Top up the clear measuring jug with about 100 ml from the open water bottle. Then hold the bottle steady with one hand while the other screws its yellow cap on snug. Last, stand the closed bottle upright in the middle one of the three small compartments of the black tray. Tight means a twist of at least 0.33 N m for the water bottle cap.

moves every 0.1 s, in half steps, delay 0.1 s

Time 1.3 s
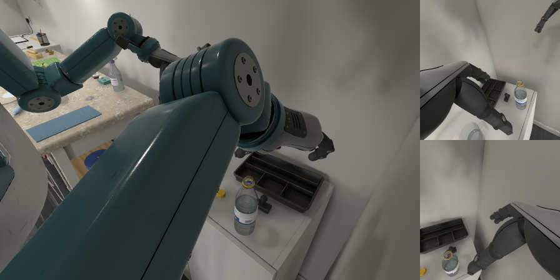C536 R526560327498584555600500503096t515488623i521606624m504606625e468532235 L484568386518586452402510480096t515512623i521394624m504394625e389561390

R501484514539500501500 L531486484467490490500
R498484511539500501500 L533488483467492488500
R497486505539500501500 L533486483465492488500
R496486501539500501500 L533488483466490490500
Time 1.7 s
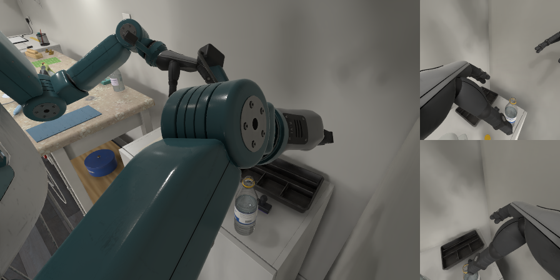C536 R526556330498565576600500503096t515488623i521606624m504606625e464539231 L491565382528570434405511472096t515512623i521394624m504394625e393565385

R496486499539500501500 L533488483466490490500
R493486497539500501500 L533488481466490490500
R491488498539500503500 L533488481467490488500
R493488495539500503500 L533488481467490488500
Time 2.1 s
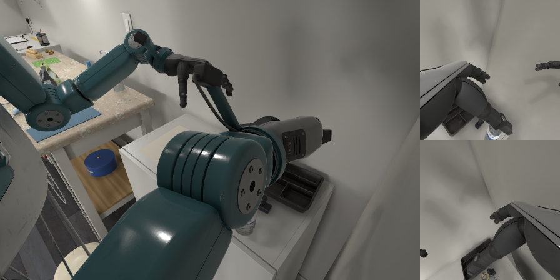C536 R525552330497542591600500503096t515488623i521606624m504606625e459545228 L499561378537549421408510462096t515512623i521394624m504394625e398568378

R493488495539500501500 L533488481466490490500e526514454
R493488497539500501500 L533488481466492490500e523510461
R494490499537500501500 L533490481466492490500e513506473
R494490499535500501500 L533490481466490490500e505504483
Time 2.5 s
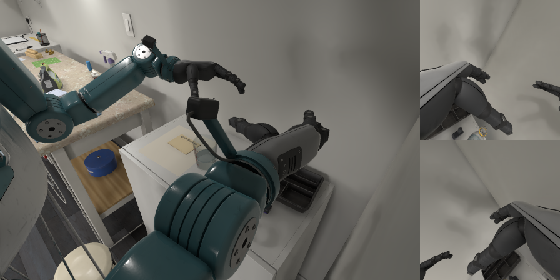C536 R524549329497516599600500503096t515488623i521606624m504606625e455550226 L506558373545526414411506455096t515512623i521394624m504394625e402570370

R494492499529500501500 L531490482467490490500e502504487
R498494498518500500500 L529490482469492490500e502504489
R498498498510500500500 L524492485476492492500e502502491
L517494491483494495500e499500496
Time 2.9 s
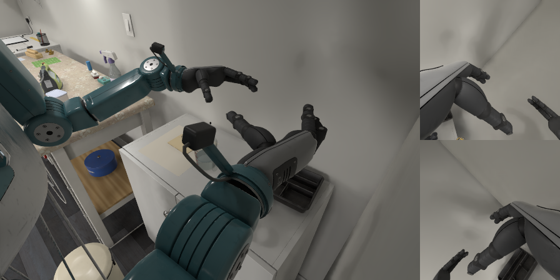C536 R523547329497500600600500503096t515488623i521606624m504606625e454551226 L512555370551504414414501449096t515512623i521394624m504394625e403571368

L507498495
L502500498
hold
L500500500500500500500
hold
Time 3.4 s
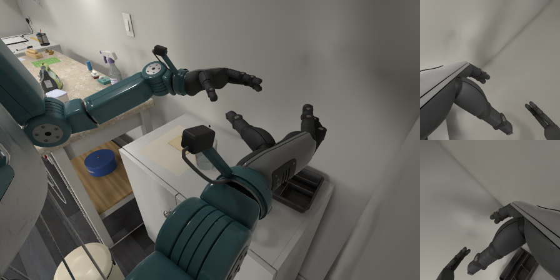C536 R523547329497500600600500503096t515488623i521606624m504606625e454551226 L513554369552500415415500448096t515512623i521394624m504394625e403570368

hold
R500504500 L500504500
R500512500e498514502 L500512500e497512507
R500520500e498526502 L500520500e496522509
R500528502e498536502 L500528502e498530509
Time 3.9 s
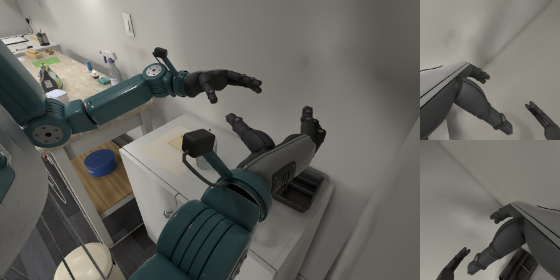C536 R523550329497500600600500503096t515488623i521606624m504606625e453554226 L513557369552500415415500448096t515512623i521394624m504394625e403573369

R500534502e498540502 L502534502e499536506
R500544500e498546502 L502544500e497540507
R500550500e500546500 L500550500e497542505
R500552500e502544500 L500554500e496542501
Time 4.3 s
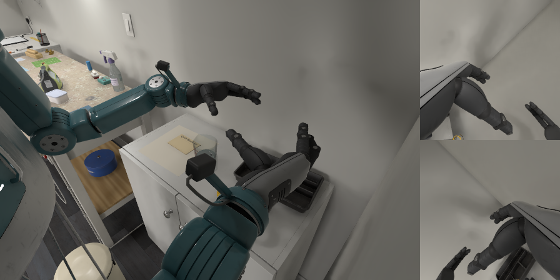C536 R523558329497500600600500503096t515488623i521606624m504606625e453563226 L513566369552500415415500448096t515512623i521394624m504394625e402581370

R502550500e502544500 L500550500e498542500
R502546500e500546500 L500544500e498542502
R500542500e500548500 L500540500e499542504
R498542500e498550500 L500542500e499542504
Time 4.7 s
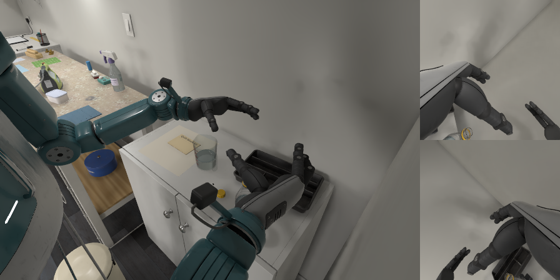C536 R523568329497500600600500503096t515488623i521606624m504606625e453572226 L513576369552500415415500448096t515512623i521394624m504394625e402589370

R500544500e498548500 L500544500e498542502
R500542500e500548502 L500542500e498542502
R500538500e500548502 L500540500e498542502
R500542500500500502500e500548502 L500544500e498542502
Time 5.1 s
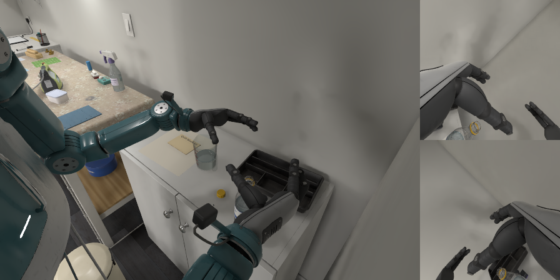C536 R523577329497500600600500503096t515488623i521606624m504606625e453582226 L513584369552500415415500448096t515512623i521394624m504394625e402598371

R500544500e500548502 L500544500e498542502
R500542500e498550502 L500542500e498542502
R500540500e498550502 L500540500e498542502
R500544500e500548502 L500544500e500542502
